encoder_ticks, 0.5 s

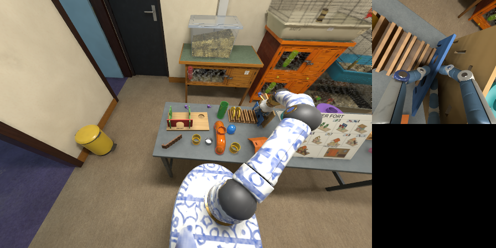R joints 45 62 24 63 -21 36 67, 663 -352 89, 39 -11 -92, -1 -99 11, 21, tips 0 -18 147, 16 9 147, -17 9 147. Torso joints 529. Base. Camera 13 156 783, 58 4 -82, 7 -100 0
2554,2756,2316,2765,1806,2454,2812,21,0,-18,147,16,9,147,-17,9,147,529,0,0,2048

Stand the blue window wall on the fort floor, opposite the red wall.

2560,2773,2331,2757,1779,2450,2826,0,0,-12,146,7,4,146,-8,5,147,529,0,0,2048
